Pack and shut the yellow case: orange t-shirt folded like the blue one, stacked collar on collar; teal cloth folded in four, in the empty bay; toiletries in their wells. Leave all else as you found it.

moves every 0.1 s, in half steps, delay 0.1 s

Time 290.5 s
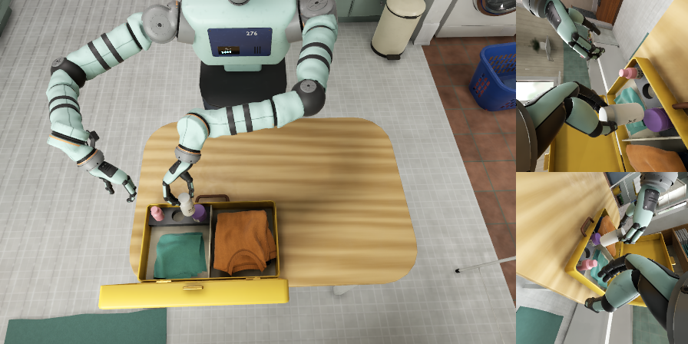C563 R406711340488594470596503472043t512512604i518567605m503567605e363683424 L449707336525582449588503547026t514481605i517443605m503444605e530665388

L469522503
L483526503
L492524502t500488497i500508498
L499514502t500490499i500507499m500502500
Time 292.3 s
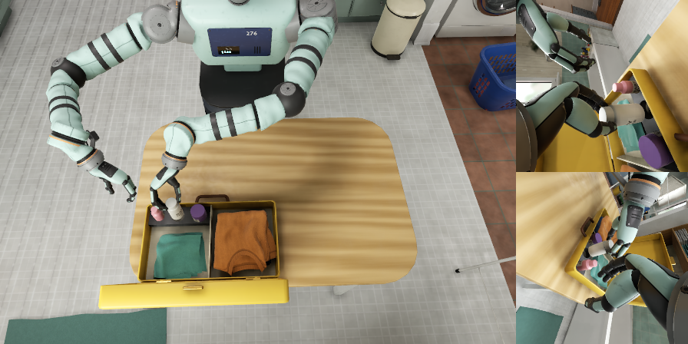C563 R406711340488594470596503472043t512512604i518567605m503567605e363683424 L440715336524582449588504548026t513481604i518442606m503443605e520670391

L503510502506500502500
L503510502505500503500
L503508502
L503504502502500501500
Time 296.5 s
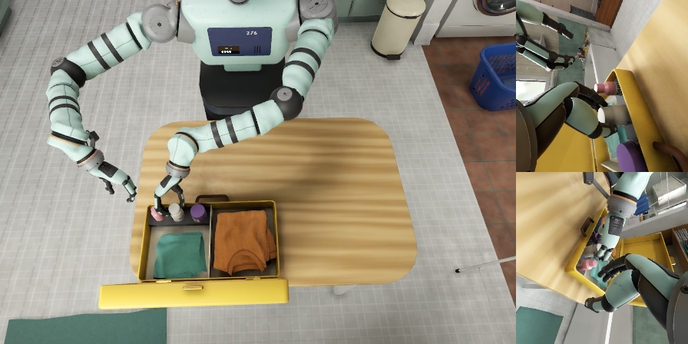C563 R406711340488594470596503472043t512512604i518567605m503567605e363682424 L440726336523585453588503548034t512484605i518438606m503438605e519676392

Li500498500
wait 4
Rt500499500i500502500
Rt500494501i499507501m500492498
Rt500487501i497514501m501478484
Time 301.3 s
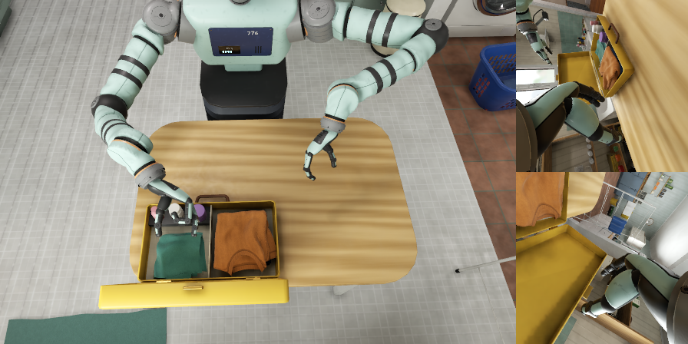C563 R458672300501539408600500501040t513504605i513575605m505537562e398686393 L546704356530579446587500549061t513498605i518424606m503424605e613653430

R529494454493500500500t500498500i500501500m500500501 L502496501
R526494458494498498500m500500501
R522496464494498498500
R515496474
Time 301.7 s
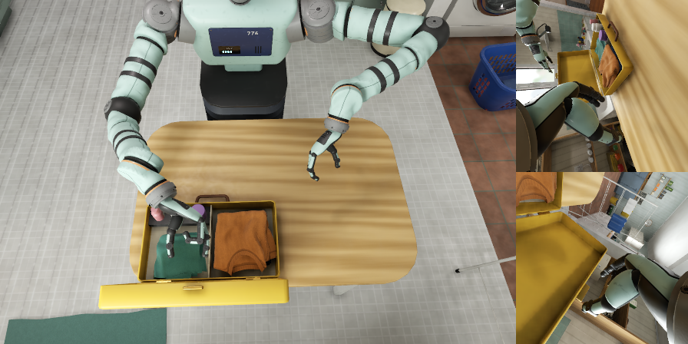C563 R465671289502535406600500502038t513505605i513574606m505536562e410682388 L547704356530579446587500549061t513498605i518424606m503424605e613653431

R509496487
hold
hold
R496496502
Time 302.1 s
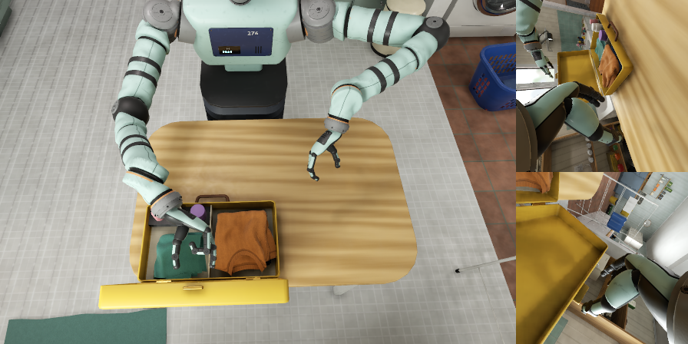C563 R468671285503533406600500503039t513504605i513575606m505537563e415680386 L548704356530579446587500549061t513498605i518424606m503424605e613653431

hold
hold
hold
hold
R497496505 L496498502
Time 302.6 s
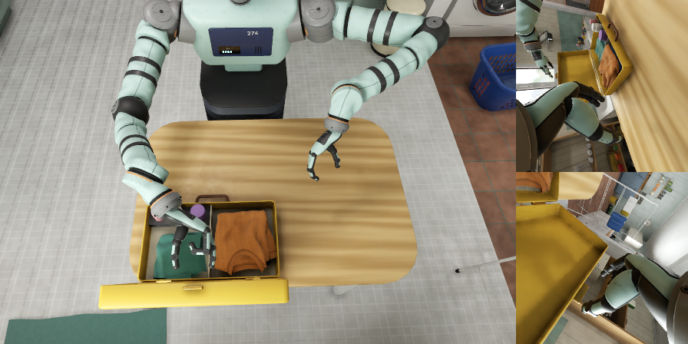C563 R468671285502533406600500503039t513504605i513575606m505537563e415680386 L547704356530579446587500549061t513498605i518424606m503424605e613653431

hold
L496496502
hold
hold
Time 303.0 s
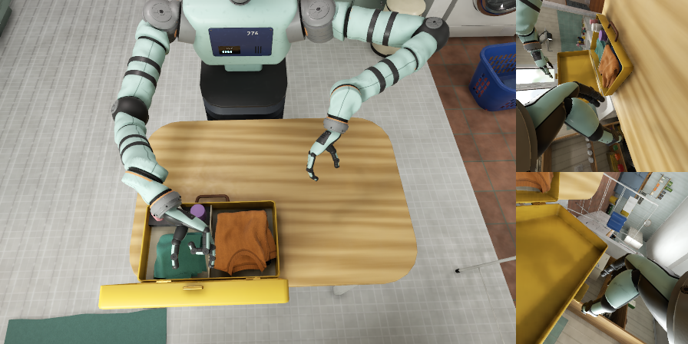C563 R468671285502533406600500503039t513504605i513575606m505537563e415680386 L547704356530579446587500549061t513498605i518424606m503424605e613653431

R498498499i500499500
R499500494t500501500i500498500
R500502490498500499500t500506500i500493500m500500498
R498506484t500502500i500498500m500500499
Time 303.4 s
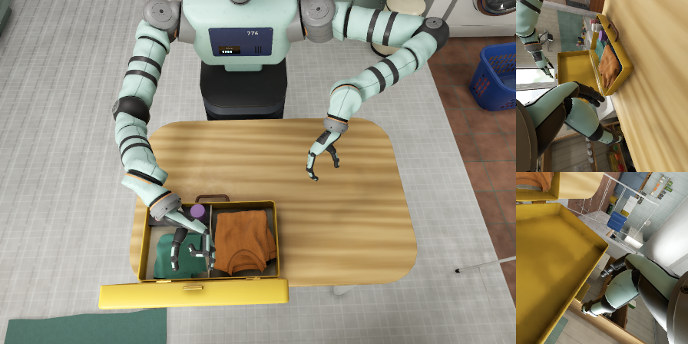C563 R468671284503533406600500503038t513504605i513574606m505537563e416679386 L547704356530579446587500549061t513498605i518424606m503424605e613653431

R497506479i500499500
R497506479t500505500i500495500m500500499
R499508480t500501500i500499500m500500501
R500506483t500502500i500497500
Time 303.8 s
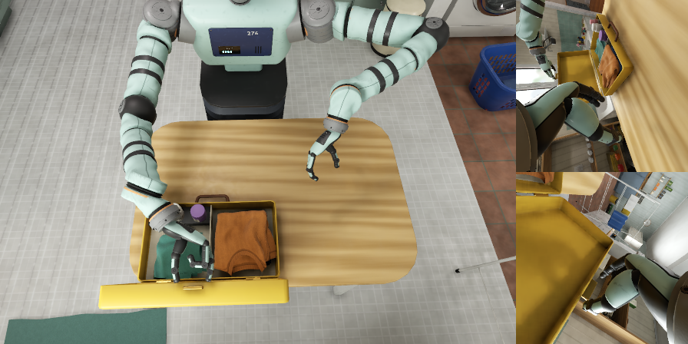C563 R468674278503533406600500503032t513509605i513569606m505537561e421677385 L547704356530579446587500549061t513498605i518424606m503424605e613653431

R498504489i500502500
R499502494
hold
hold
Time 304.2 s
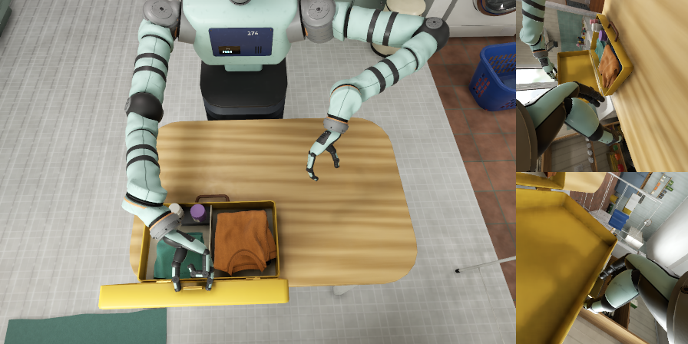C563 R468675275503533406600500503031t513509605i513570606m505537562e427673384 L547704356530579446587500549061t513498605i518424606m503424605e613653431

hold
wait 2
R497496508
hold
hold
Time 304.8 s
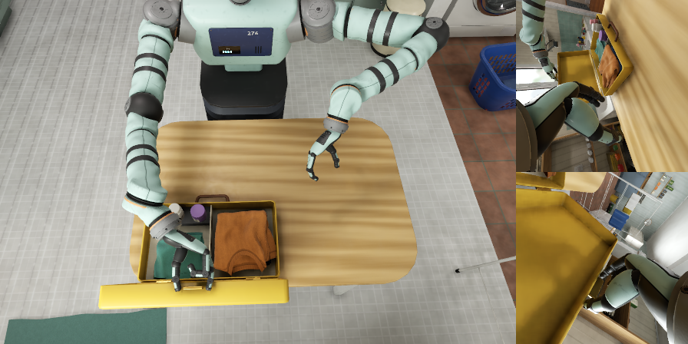C563 R468675275503533406600500503032t513509605i513570606m505537562e426673384 L547704356530579446587500549061t513498605i518424606m503424605e613653431

hold
Rt500503500i500496500
hold
Rt500503500
Rt500504500i500495500
Ri500495500
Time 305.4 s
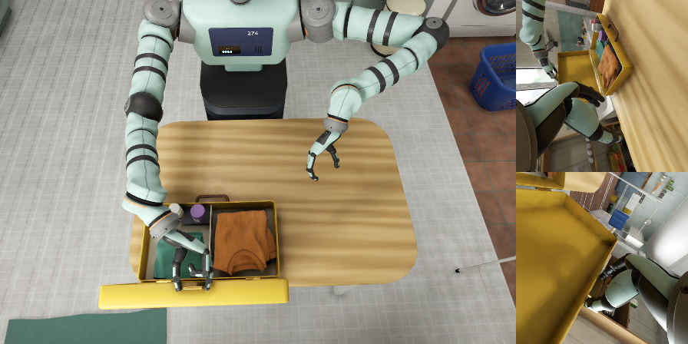C563 R468675275503533406600500503027t513512605i513567606m505537562e426673384 L547704356530579446587500549061t513498605i518424606m503424605e613653431

Rt500504500i500494500
Rt500505499i500499499
Rt500507498i501492498m500500499
Rt501515497i502484497m500500497
Rt501520495i502477494
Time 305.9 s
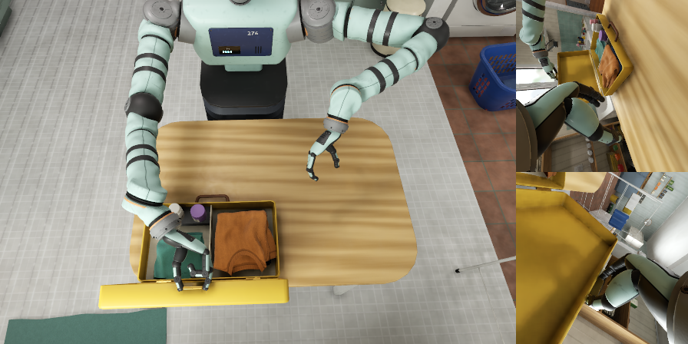C563 R468675275503533406600500503022t513515604i513564605m505537562e426673384 L547704356530579446587500549061t513498605i518424606m503424605e613653431

Rm500500497
Rt501521495m500500497
R497496508
Rm500500497
hold
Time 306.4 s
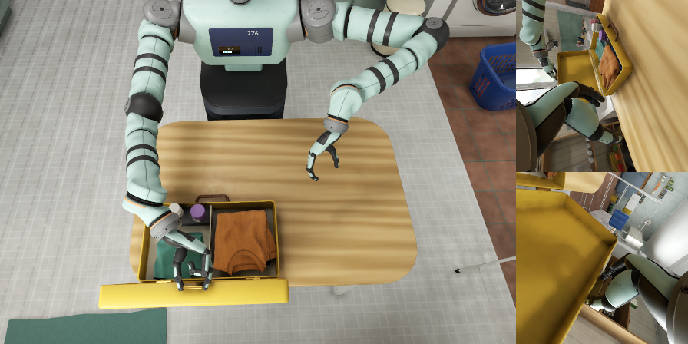C563 R468675275503533406600500503021t512516604i512562605m505537557e426674384 L547704356530579446587500549061t513498605i518424606m503424605e613653431

R496494509
R497494515m500500498
R495492521
R495492528502500501500
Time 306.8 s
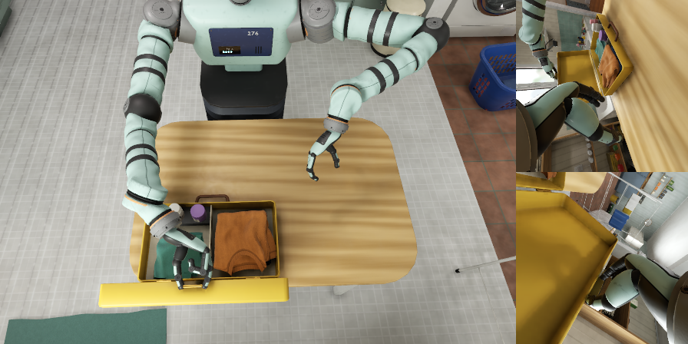C563 R468675276502533406600500503021t512516604i512562605m505537555e424675385 L547704356530579446587500549061t513498605i518424606m503424605e613653431

R496492534m500501498
R496492538503500499500
R495492543504500498500
R497494547506500499500
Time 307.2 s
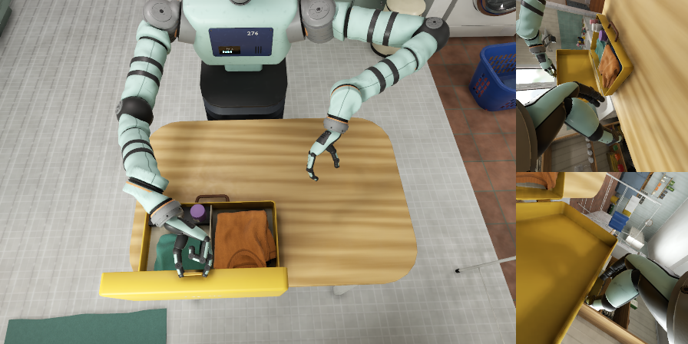C563 R468674283502534406600501502022t513516604i512562605m505537553e417680386 L547704356530579446587500549061t513498605i518424606m503424605e613653431

R498496549
R497498551504500501500
R497500554506500499500
R497502554506498499500
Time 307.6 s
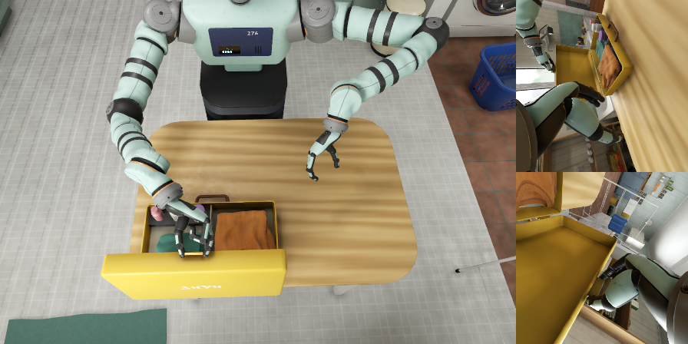C563 R467674293501537407600501502022t513516604i512562605m505538552e408684389 L547704356530579446587500549061t513498605i518424606m503424605e613653431

R497504554506498499500
R498506552506500499500
R498508549506500502500
R499510548506500502500
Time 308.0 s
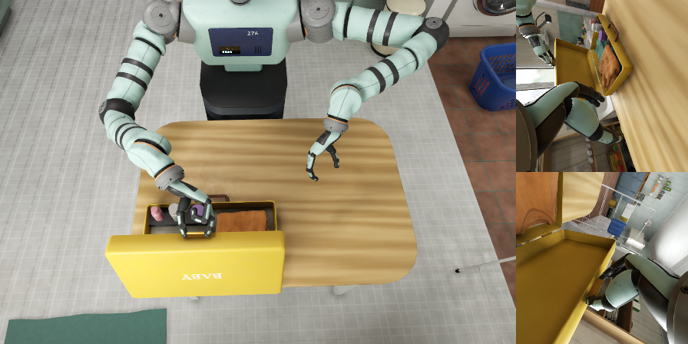C563 R467676304502541409600500502022t513515604i512562605m505538552e401688392 L547704356530579446587500549061t513498605i518424606m503424605e613653431

R499510545506500499500
R497512539
R498510535503498499500
R499510530
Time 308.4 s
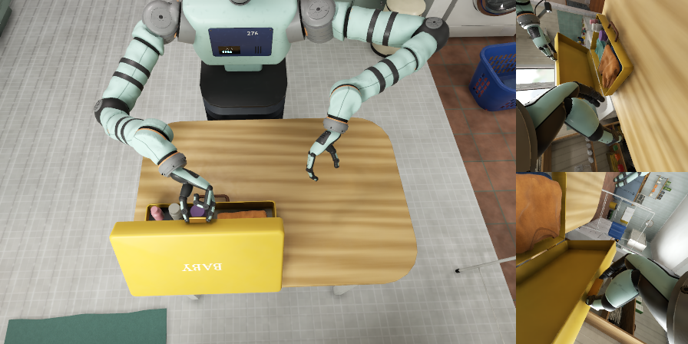C563 R467679313502544410600500502022t513515604i512562605m505538552e396691396 L547704356530579446587500549061t513498605i518424606m503424605e613653431

R500508524502500501500
R499504519
R498502513
hold
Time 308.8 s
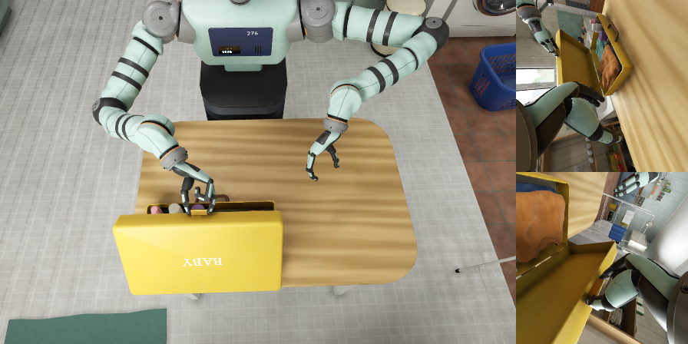C563 R466682319502545411600500502022t513515605i512562605m505538552e393694398 L547704356530579446587500549061t513498605i518424606m503424605e613653431

R499496504
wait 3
R501496503t500521495
R502496501
hold
hold
R500500507
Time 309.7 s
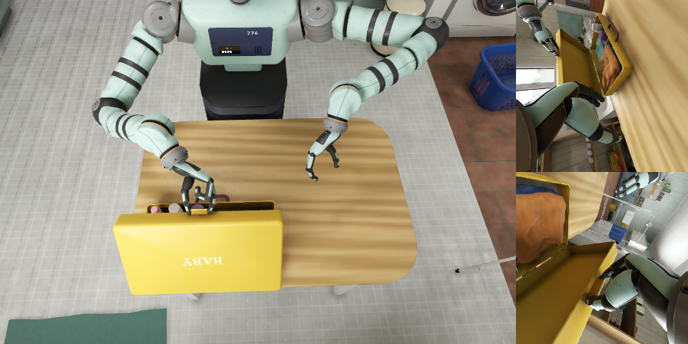C563 R466682319502545411600500502022t513515605i512562605m505538552e394694398 L547704356530579446587500549061t513498605i518424606m503424605e613653431

R501504513
R501508520
R500512524
R500516529
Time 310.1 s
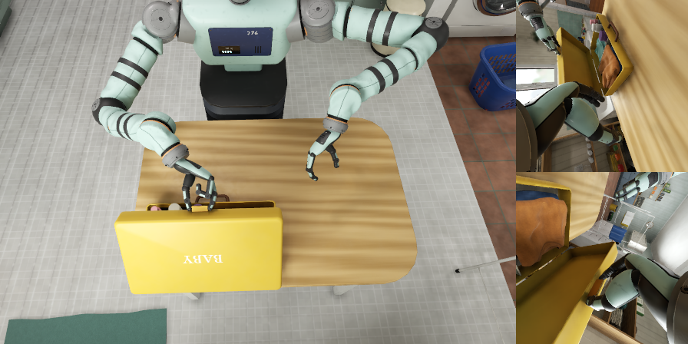C563 R466684322502545411600500502022t512515605i512561605m505538552e392695399 L547704356530579446587500549061t513498605i518424606m503424605e613653431

R499520533
R500526536
R500530539
R500534539
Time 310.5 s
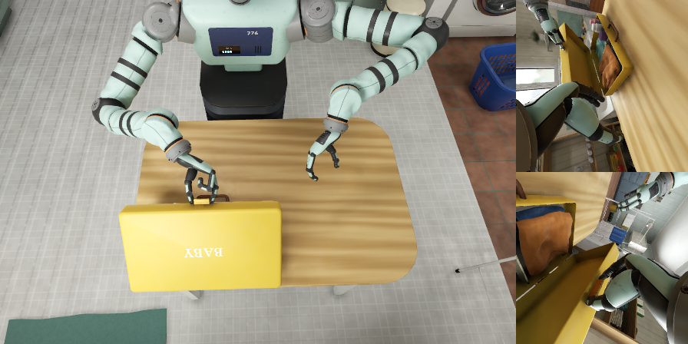C563 R466691330502544410600500502022t512515605i512561605m505538552e389701404 L547704356530579446587500549061t513498605i518424606m503424605e613653431

R500536536e495536525
R501536534
R500538532
R500540529
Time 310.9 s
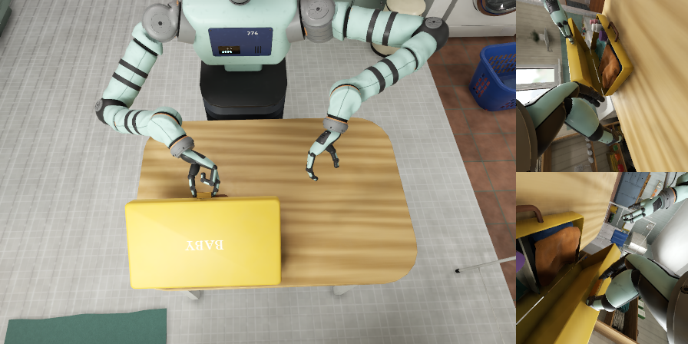C563 R466699336502544410600500502022t512515605i512561605m505538552e388707409 L547704356530579446587500549061t513498605i518424606m503424605e613653431

R500540529500500500500
R499542526498500499500
R500544524497500501500
R501542520
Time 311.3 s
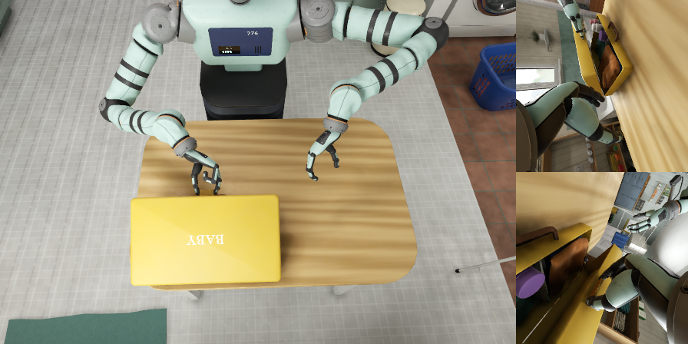C563 R466708342502544410600500502022t512515605i512561605m505538552e386714416 L547704356530579446587500549061t513498605i518424606m503424605e613653431

R500538517497500501500
R501532513
R500528510
R500526510
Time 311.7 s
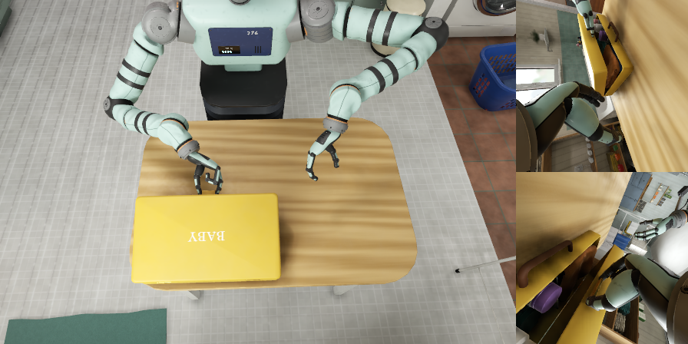C563 R466717345502542409600500503022t512515605i512561605m505538552e386719422 L547704356530579446587500549061t513498605i518424606m503424605e613653431

R502524508
R501518506498500499500
R499512504
R499506504
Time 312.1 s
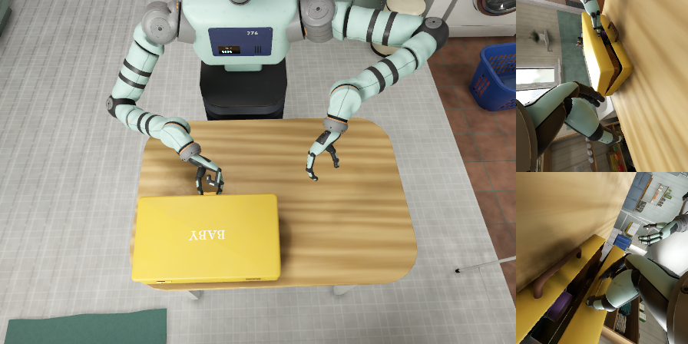C563 R466723346502542409600500503022t512515605i512561605m505538552e386723427 L547704356530579446587500549061t513498605i518424606m503424605e613653431

hold
hold
hold
R501502503499500502500e507508504
R501508503
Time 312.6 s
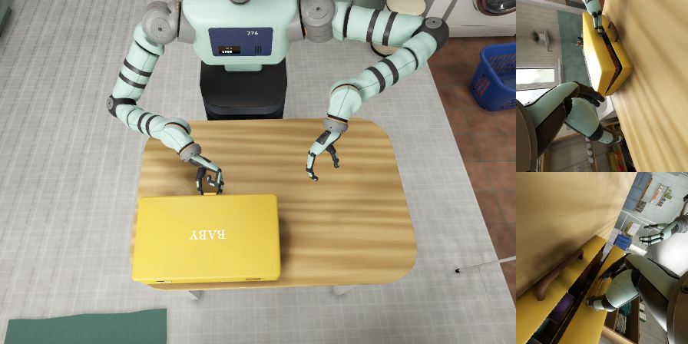C563 R466723346502542409600500503022t512515605i512561605m505538552e386723427 L547704356530579446587500549061t513498605i518424606m503424605e613653431

R499510504
R499512504
R501512503
R501510503498500499500
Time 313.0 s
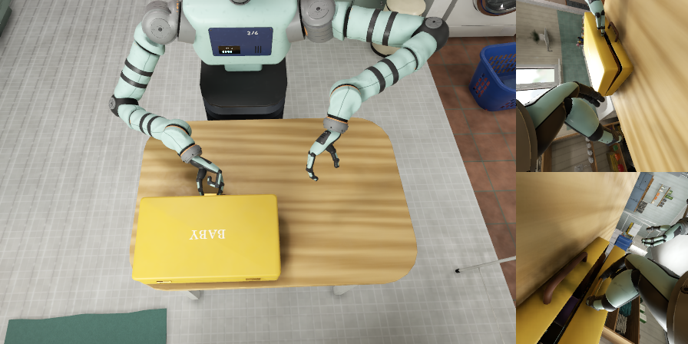C563 R466727347502541409600500503022t512515605i512561605m505538552e387725429 L547704356530579446587500549061t513498605i518424606m503424605e613653431

R501510503
R501510503
R501508503
R499504502
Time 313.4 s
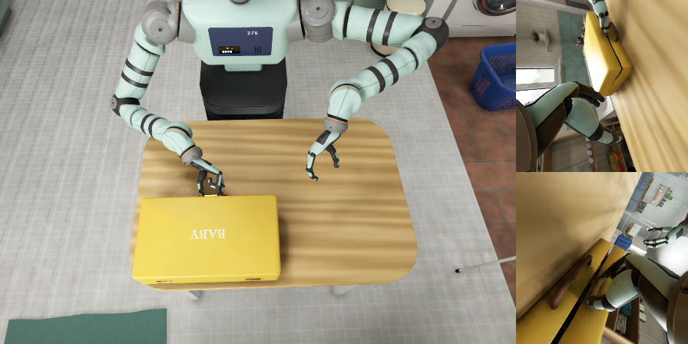C563 R466729347502540409600500503022t512515605i512561605m505538552e387726431 L547704356530579446587500549061t513498605i518424606m503424605e613653431

R499502502
R501502503
hold
hold
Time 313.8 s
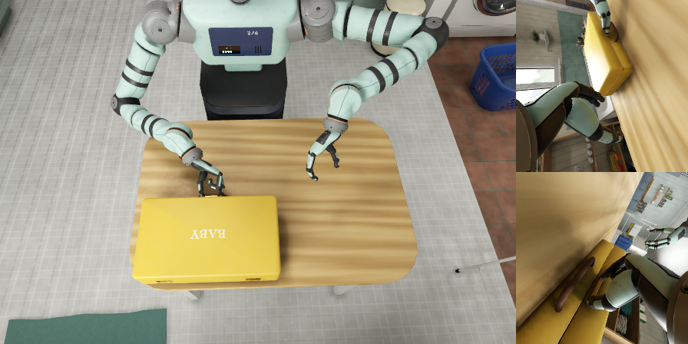C563 R466730347502540409600500503022t512515605i512561605m505538552e387726431 L547704356530579446587500549061t513498605i518424606m503424605e613653431

R499500502
R499502502
hold
R499502502
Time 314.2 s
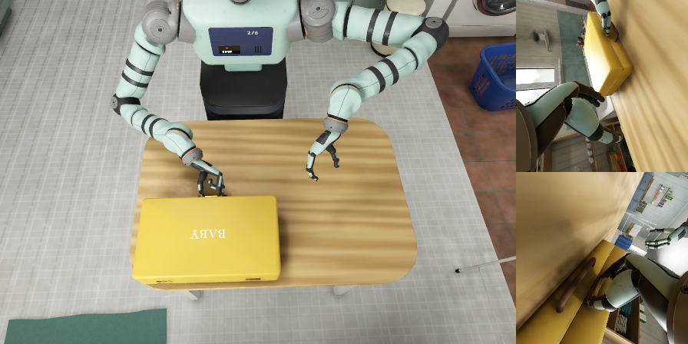C563 R466731347502540408600500503022t511515605i512561605m505538552e387726432 L547704356530579446587500549061t513498605i518424606m503424605e613653431

L499498502
hold
R500502500
hold
Rt502516497i503485497
Rt501506499i501495499
Rt500499500i500501500
Rt500499500i500501500
Rt501499500i500502500
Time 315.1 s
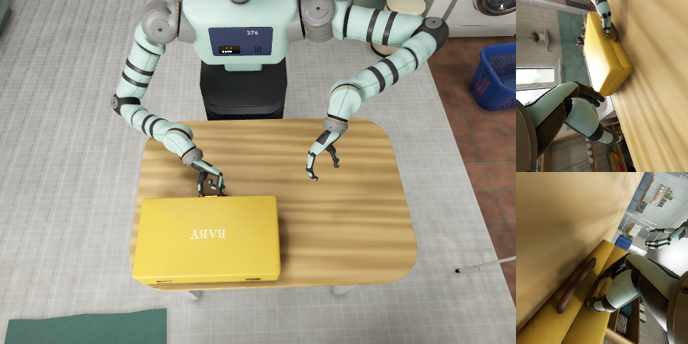C563 R466731347502540408600500503024t510514604i512563605m505538552e387726432 L547704356530579446587500549061t513498605i518424606m503424605e613653431

Rt501498500i500502500
Rt501495500i500505500m500500502
Rt501492500i500508500m500499505
Rt502495500i501507500m500498506
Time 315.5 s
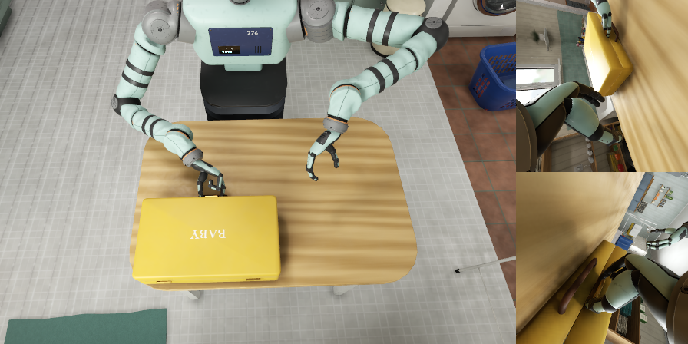C563 R466732347502541409600500503030t511510604i512567605m505538553e388726432 L547704356530579446587500549061t513498605i518424606m503424605e613653431

Ri501504500m500499506
Rt501500500m500500505
hold
hold
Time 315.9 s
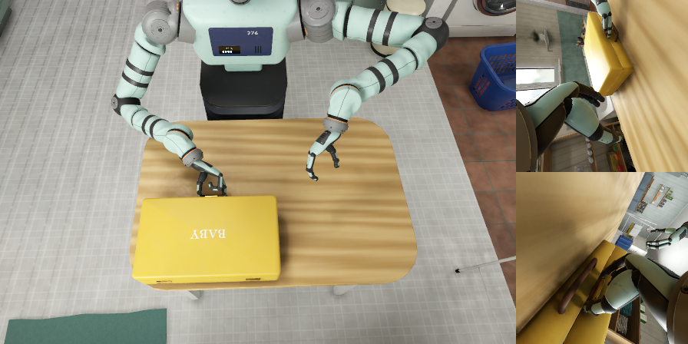C563 R466732347502541409600500503035t512506604i513572605m505536561e388726432 L547704356530579446587500549061t513498605i518424606m503424605e613653431

R502492516i500501500m500500501
R500488529t500498500i500503500
R497482537
R495474540t500498500
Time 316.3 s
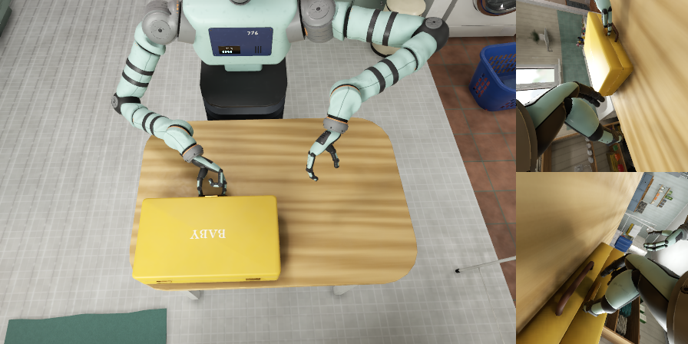C563 R466730352502541409600500503038t512505604i513574605m505536562e387727435 L547704356530579446587500549061t513498605i518424606m503424605e613653431

R487464537504502501500t500497500i500503500
R476454532509506501500i500502500
R468452526510506500500t500495500i500504500
R462454520510506500500t500497500i500502500
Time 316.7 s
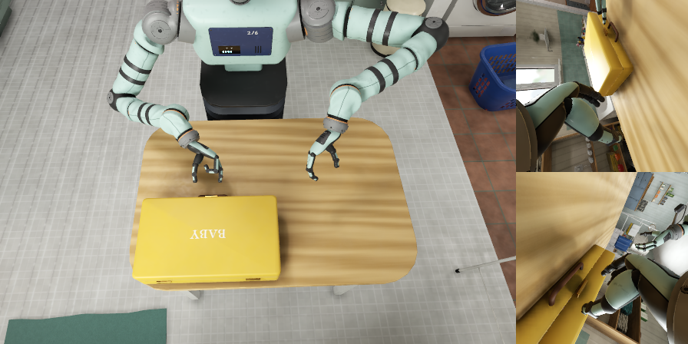C563 R462722359500545410600500500041t512503605i513576605m505536562e384726436 L547704356530579446587500549061t513498605i518424606m503424605e613653431

R457456517510506500500t500496500i500504500e467468499
R455458513510506500500e464464500
R452462511510506500500t500497500i500503500e460458502
R450464510508506498500i500502500
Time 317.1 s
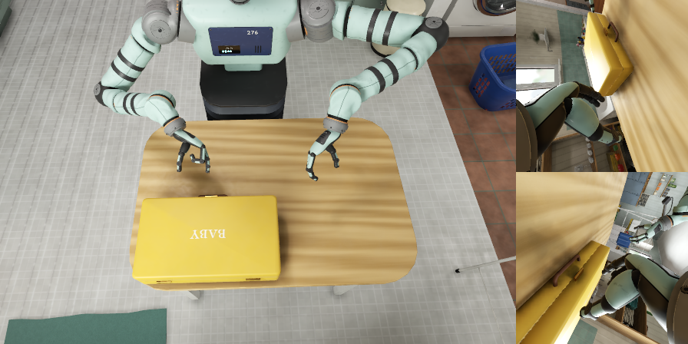C563 R451713362496552415600500495048t512498604i512581605m505536562e373716436 L547704356530579446587500549061t513498605i518424606m503424605e613653431

R447466507508506498500t500497500i500503500
R445470506510506500500
R446474505510506500500t500498500i500502500
R450476500507506500500t500498500
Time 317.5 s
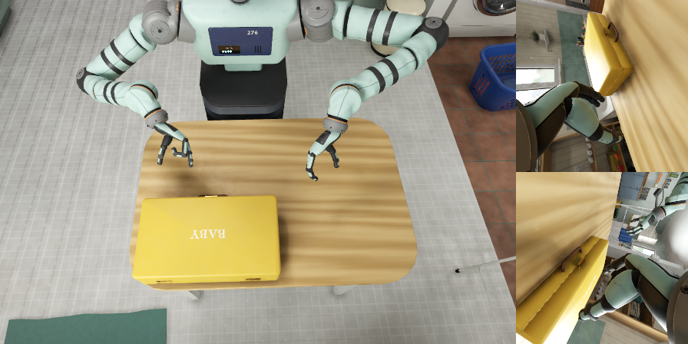C563 R440707364493558419600500491053t512495604i512584605m505536562e366707439 L547704356530579446587500549061t513498605i518424606m503424605e613653431

R458482498506504502500i500501500
R471488500504502501500e488482511
R486492500
hold
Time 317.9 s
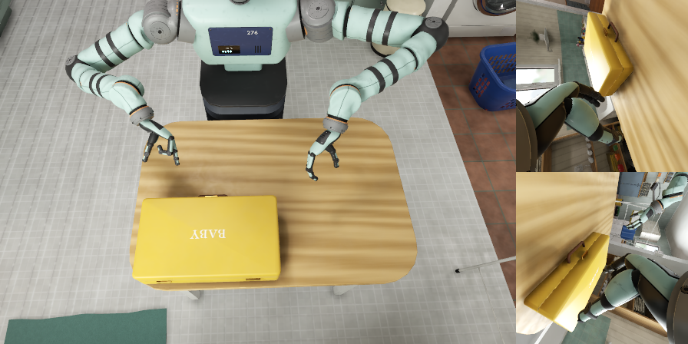C563 R432704363491561421599500489055t512493604i512585605m505536562e360698443 L547704356530579446587500549061t513498605i518424606m503424605e613653431

hold
R501498503
hold
hold
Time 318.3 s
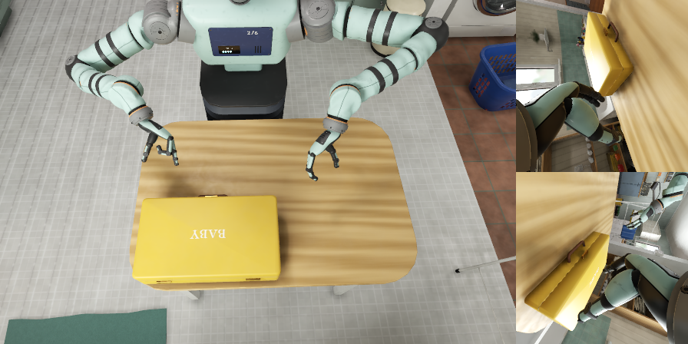C563 R432704363491561421599500489055t512493604i512585605m505536562e360698443 L547704356530579446587500549061t513498605i518424606m503424605e613653431

hold
hold
hold
hold
